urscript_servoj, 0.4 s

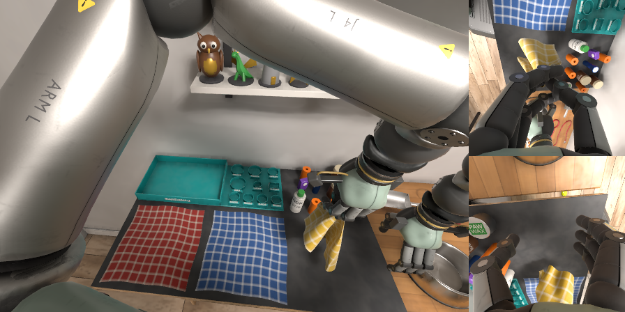R joints 111 55 -121 114 -73 5 -45, 472 -307 107, 0 0 -100, -98 -21 0, 85, tips 0 -52 145, 23 50 147, 0 51 147, -23 50 147. L joints 130 -8 -104 98 -70 28 29, 432 -114 268, 17 5 -98, 96 20 17, 0, tips 0 6 143, 23 14 138, 0 -7 149, -23 15 139. Torso joints 789. Base. Camera 134 23 651, 69 22 -69, 31 -95 0
servoj([1.9332, 0.9571, -2.1044, 1.9921, -1.2762, 0.0917, -0.7909]) # right
rq_move(83) # right
set_thumb([0.000, -0.052, 0.145]) # right
set_index([0.023, 0.050, 0.147]) # right
set_middle([0.000, 0.051, 0.147]) # right
set_ring([-0.023, 0.050, 0.147]) # right
servoj([2.2678, -0.1466, -1.8179, 1.7143, -1.2137, 0.4805, 0.4993]) # left
rq_move(255) # left
set_thumb([0.000, 0.006, 0.143]) # left
set_index([0.023, 0.014, 0.138]) # left
set_middle([0.000, -0.007, 0.149]) # left
set_ring([-0.023, 0.015, 0.139]) # left
set_torso([0.789])
set_base([0.000, 0.000, 0.0000])

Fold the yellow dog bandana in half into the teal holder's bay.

servoj([1.9338, 0.9564, -2.1041, 1.9914, -1.2770, 0.0929, -0.7911]) # right
rq_move(82) # right
set_middle([0.000, 0.051, 0.146]) # right
set_ring([-0.023, 0.051, 0.147]) # right
servoj([2.3046, -0.1450, -1.8252, 1.7081, -1.1999, 0.5185, 0.4942]) # left
set_thumb([0.000, -0.019, 0.126]) # left
set_middle([0.000, 0.017, 0.137]) # left
set_ring([-0.023, 0.016, 0.138]) # left
set_base([0.000, 0.000, 0.0002])
